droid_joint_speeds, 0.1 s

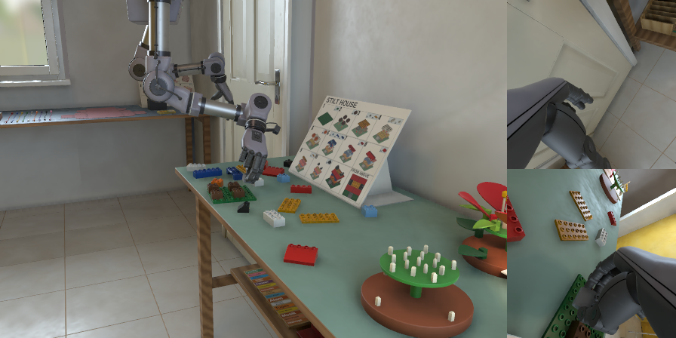R joints -10 2 87 -35 -91 80, 270 -386 57, -34 0 -94, 12 -99 -4, 25, tips 16 26 124, 22 67 125, 5 66 125, -12 43 56, -28 40 51. L joints -29 11 126 -4 -89 -1, 217 360 152, -47 26 -85, -88 -3 48, 96, tips 15 12 123, 26 -105 124, 5 -106 125, -16 -106 122, -39 -101 104. Torso joints 576. Base. Camera 106 -1664 428, 13 96 -26, 99 -14 0

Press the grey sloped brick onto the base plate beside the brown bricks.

[0.00, -0.01, 0.00, 0.00, 0.00, 0.00, 0.89, 0.000, 0.000, 0.000, 0.000, 0.000, 0.000, 0.000, 0.000, 0.000, 0.000, 0.000, 0.000, 0.000, 0.000, 0.000, 0.00, 0.01, 0.00, 0.01, 0.00, 0.01, 0.00, 0.000, 0.000, 0.000, 0.000, 0.000, 0.000, 0.000, 0.000, 0.000, 0.000, 0.000, 0.000, 0.000, 0.000, 0.000, 0.000, -0.013, 0.023, 0.00]
